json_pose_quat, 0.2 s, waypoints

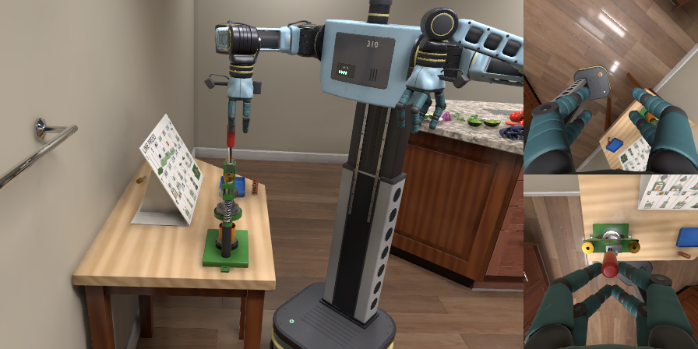R 506 -112 1147, 0 0 -100, -70 -71 0, 15, tips 18 -16 130, 19 15 130, -19 6 130, -19 -4 131. L 303 279 1217, -1 0 -100, 98 -18 -1, 54, tips 18 35 131, 19 -35 131, -19 -36 131, -19 35 131. Base. Camera 1246 633 1455, -69 -61 -39, -68 73 6
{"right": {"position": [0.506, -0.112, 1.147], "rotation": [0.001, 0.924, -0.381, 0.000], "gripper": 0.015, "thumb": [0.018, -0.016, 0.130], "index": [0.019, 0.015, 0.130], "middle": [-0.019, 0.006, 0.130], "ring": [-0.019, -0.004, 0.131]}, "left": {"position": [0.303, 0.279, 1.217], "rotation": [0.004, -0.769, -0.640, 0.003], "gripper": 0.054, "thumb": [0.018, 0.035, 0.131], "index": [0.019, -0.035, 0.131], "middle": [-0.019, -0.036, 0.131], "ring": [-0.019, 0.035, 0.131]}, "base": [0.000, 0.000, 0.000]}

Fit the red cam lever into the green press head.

{"right": {"position": [0.506, -0.112, 1.144], "gripper": 0.000, "thumb": [0.018, 0.003, 0.122], "index": [0.019, -0.015, 0.114], "middle": [-0.019, -0.022, 0.112], "ring": [-0.019, 0.025, 0.110]}, "left": {"middle": [-0.019, -0.035, 0.131]}}
